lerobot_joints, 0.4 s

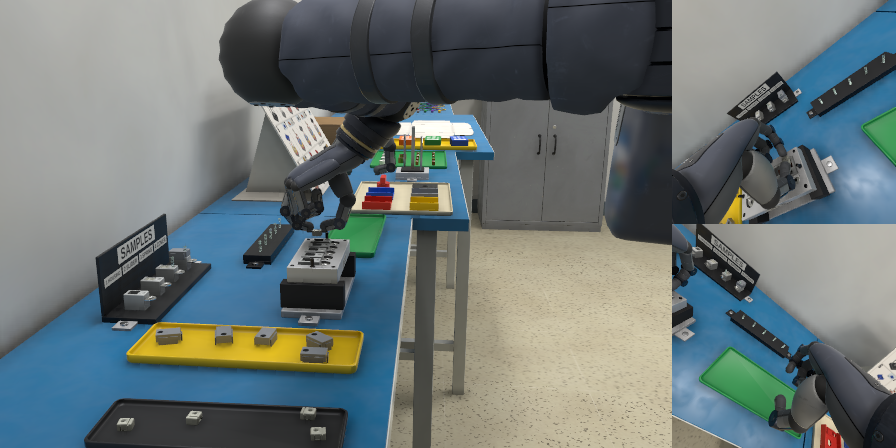R joints 111 67 -122 107 78 -41 27, 553 -306 110, 0 0 -100, 94 33 0, 22, tips 17 21 107, 17 72 108, 6 44 74, -10 41 66, -21 39 60. L joints 88 2 -100 93 54 -96 115, 514 -65 73, 0 0 -100, -92 -38 0, 2, tips 18 -34 106, 20 -57 108, 6 -45 63, -10 -43 56, -22 -42 51. Torso joints 688. Base. Camera 73 739 331, 44 -86 -26, -89 -45 -1
{"right_j1.pos": 111.3, "right_j2.pos": 67.0, "right_j3.pos": -122.3, "right_j4.pos": 107.4, "right_j5.pos": 77.6, "right_j6.pos": -41.1, "right_j7.pos": 27.3, "right_grip.pos": 23, "right_thumb_x.pos": 16.8, "right_thumb_y.pos": 21.4, "right_thumb_z.pos": 106.5, "right_index_x.pos": 16.8, "right_index_y.pos": 72.2, "right_index_z.pos": 107.8, "right_middle_x.pos": 6.4, "right_middle_y.pos": 43.8, "right_middle_z.pos": 73.8, "right_ring_x.pos": -9.6, "right_ring_y.pos": 40.5, "right_ring_z.pos": 65.9, "right_little_x.pos": -21.3, "right_little_y.pos": 39.1, "right_little_z.pos": 59.7, "left_j1.pos": 88.0, "left_j2.pos": 1.5, "left_j3.pos": -100.1, "left_j4.pos": 92.7, "left_j5.pos": 53.9, "left_j6.pos": -96.0, "left_j7.pos": 115.3, "left_grip.pos": 2, "left_thumb_x.pos": 17.7, "left_thumb_y.pos": -33.9, "left_thumb_z.pos": 106.3, "left_index_x.pos": 19.6, "left_index_y.pos": -57.2, "left_index_z.pos": 108.2, "left_middle_x.pos": 6.4, "left_middle_y.pos": -45.3, "left_middle_z.pos": 62.6, "left_ring_x.pos": -9.9, "left_ring_y.pos": -42.8, "left_ring_z.pos": 56.0, "left_little_x.pos": -21.8, "left_little_y.pos": -41.9, "left_little_z.pos": 50.8, "t1.pos": 687.6, "forward.pos": 0.0, "left.pos": 0.0, "turn_left.pos": 0.0}

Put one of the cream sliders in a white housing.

{"right_j1.pos": 111.2, "right_j2.pos": 67.0, "right_j3.pos": -122.3, "right_j4.pos": 107.4, "right_j5.pos": 77.6, "right_j6.pos": -41.0, "right_j7.pos": 27.2, "right_grip.pos": 23, "right_thumb_x.pos": 16.3, "right_thumb_y.pos": 21.5, "right_thumb_z.pos": 105.9, "right_index_x.pos": 16.8, "right_index_y.pos": 72.0, "right_index_z.pos": 107.7, "right_middle_x.pos": 6.4, "right_middle_y.pos": 43.9, "right_middle_z.pos": 73.7, "right_ring_x.pos": -9.7, "right_ring_y.pos": 40.0, "right_ring_z.pos": 66.3, "right_little_x.pos": -20.7, "right_little_y.pos": 39.3, "right_little_z.pos": 59.0, "left_j1.pos": 87.6, "left_j2.pos": 1.3, "left_j3.pos": -100.0, "left_j4.pos": 92.5, "left_j5.pos": 54.0, "left_j6.pos": -97.0, "left_j7.pos": 116.6, "left_grip.pos": 0, "left_thumb_x.pos": 18.5, "left_thumb_y.pos": -41.6, "left_thumb_z.pos": 102.2, "left_index_x.pos": 20.4, "left_index_y.pos": -49.4, "left_index_z.pos": 103.9, "left_middle_x.pos": 6.4, "left_middle_y.pos": -44.5, "left_middle_z.pos": 63.1, "left_ring_x.pos": -10.0, "left_ring_y.pos": -43.0, "left_ring_z.pos": 55.9, "left_little_x.pos": -21.4, "left_little_y.pos": -41.9, "left_little_z.pos": 50.7, "t1.pos": 687.6, "forward.pos": 0.0, "left.pos": 0.0, "turn_left.pos": 0.0}
